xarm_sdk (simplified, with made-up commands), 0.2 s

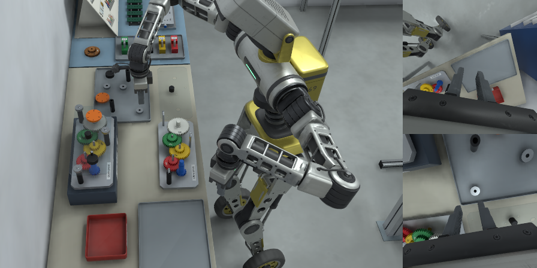R 414 -254 954, 0 0 -100, -22 -98 0, 33. L 333 325 1122, 0 0 -100, 80 59 0, 26. Base. Camera 726 1016 2261, -27 -60 -76, -93 36 5
right.set_servo_cartesian([413.6, -253.5, 954.4, -179.8, -0.1, -12.4])
right.set_gripper_position(253)
left.set_servo_cartesian([332.8, 324.7, 1121.7, 179.7, 0.0, 126.5])
left.set_gripper_position(201)
base.move(0.0, 0.0, 0.0)

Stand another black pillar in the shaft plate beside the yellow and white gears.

right.set_servo_cartesian([412.7, -307.6, 950.4, -180.1, -0.1, -12.5])
left.set_servo_cartesian([333.0, 324.9, 1121.4, 179.7, 0.0, 126.5])
base.move(-0.1, 0.0, 0.0)
